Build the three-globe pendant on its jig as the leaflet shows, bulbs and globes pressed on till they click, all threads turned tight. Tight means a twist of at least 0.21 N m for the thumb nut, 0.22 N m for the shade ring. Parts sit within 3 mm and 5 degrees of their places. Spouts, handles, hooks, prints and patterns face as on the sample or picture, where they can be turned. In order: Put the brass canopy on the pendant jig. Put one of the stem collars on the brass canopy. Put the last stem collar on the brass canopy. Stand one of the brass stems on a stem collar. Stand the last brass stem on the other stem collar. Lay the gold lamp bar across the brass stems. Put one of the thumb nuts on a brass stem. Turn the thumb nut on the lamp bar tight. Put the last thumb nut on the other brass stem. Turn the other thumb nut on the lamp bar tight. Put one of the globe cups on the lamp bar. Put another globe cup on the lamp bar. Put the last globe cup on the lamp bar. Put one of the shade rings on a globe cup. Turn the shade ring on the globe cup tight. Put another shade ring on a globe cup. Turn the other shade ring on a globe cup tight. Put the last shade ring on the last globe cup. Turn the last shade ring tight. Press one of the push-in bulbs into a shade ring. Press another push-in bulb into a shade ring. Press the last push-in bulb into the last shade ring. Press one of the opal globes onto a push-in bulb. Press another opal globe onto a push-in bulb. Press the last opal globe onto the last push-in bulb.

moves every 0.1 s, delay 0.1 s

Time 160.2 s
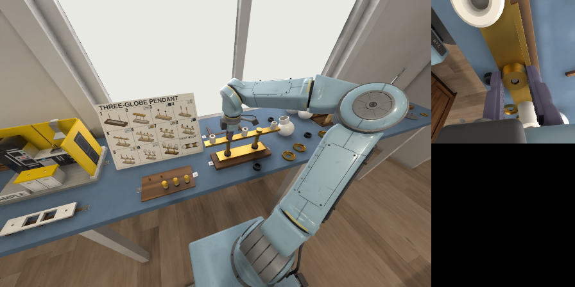C544 R515607363500600499479501598025e580543315

R499500500500510500500
R498500500500522500500
R496500500500535500500e490492495
R495500501500545500500e487489494
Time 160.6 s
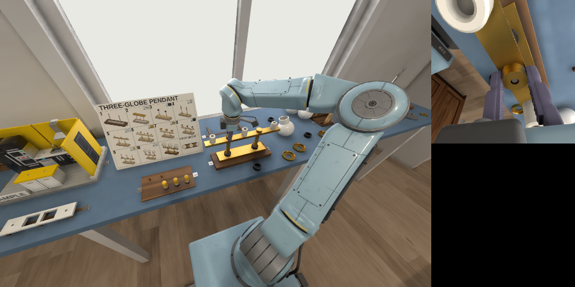C544 R515607363500600500502500600025e577541313

R495500502500551500500e483487492
R495500503500553500500e481486491
R495500504500555500500e479487491
R496500505500556500500e477487491
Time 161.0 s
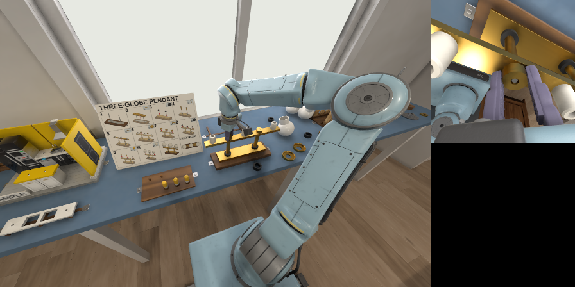C544 R512607364500600500571500571025e569535310

R497500506500557500500e477488491
R498500507500557500500e477489492
R500500507500557500500e478490493
R501500507500557500500e480491493
